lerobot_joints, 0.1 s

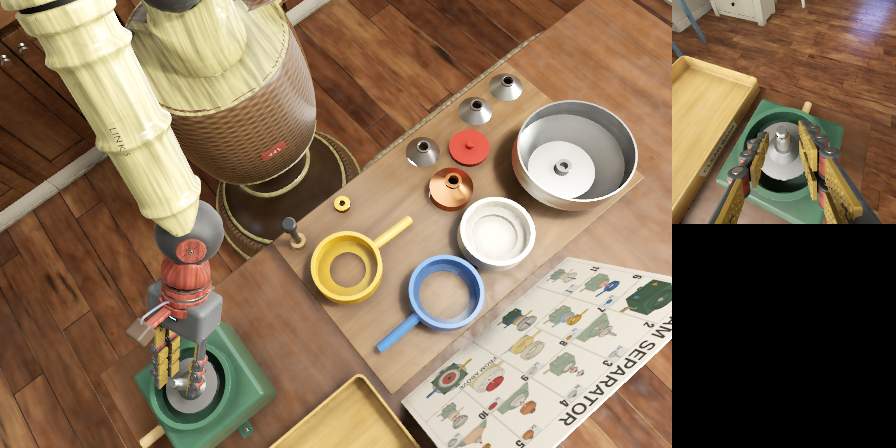R joints 21 18 18 113 -99 26 -49, 564 -349 188, 33 -57 -75, -87 -50 0, 38. Torso joints 193. Camera 764 -96 939, -34 10 -94, 54 83 -11
{"j1.pos": 20.9, "j2.pos": 18.4, "j3.pos": 17.9, "j4.pos": 113.5, "j5.pos": -99.4, "j6.pos": 25.6, "j7.pos": -48.8, "grip.pos": 29, "t1.pos": 192.6}

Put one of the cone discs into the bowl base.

{"j1.pos": 20.8, "j2.pos": 18.5, "j3.pos": 17.8, "j4.pos": 113.5, "j5.pos": -99.1, "j6.pos": 25.6, "j7.pos": -49.0, "grip.pos": 30, "t1.pos": 192.5}
